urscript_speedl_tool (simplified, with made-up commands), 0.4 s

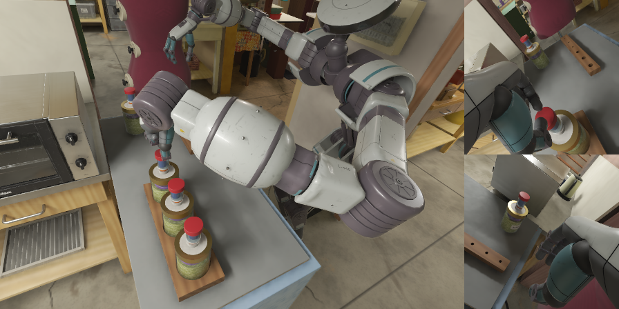R -191 416 1144, 0 100 1, -86 0 -51, 47, tips 22 24 153, 34 91 155, 9 92 155. L -149 452 523, -2 100 1, 52 2 -86, 6, tips 24 -38 133, 27 -74 134, 8 -54 92. Camera 673, 7 64 76, 99 -11 0

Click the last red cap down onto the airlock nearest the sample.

right: speedl(in_tool([0.000, 0.000, 0.000, 0.00, 0.00, 0.00]), a=5)
right: rq_move(154)
right: set_thumb([0.000, 0.000, 0.000])
right: set_index([0.000, 0.000, 0.000])
right: set_middle([0.000, 0.000, 0.000])
left: speedl(in_tool([0.000, 0.000, 0.029, 0.00, 0.00, 0.00]), a=5)
left: rq_move(255)
left: set_thumb([0.001, -0.017, -0.007])
left: set_index([0.003, 0.012, -0.006])
left: set_middle([0.001, 0.001, -0.005])
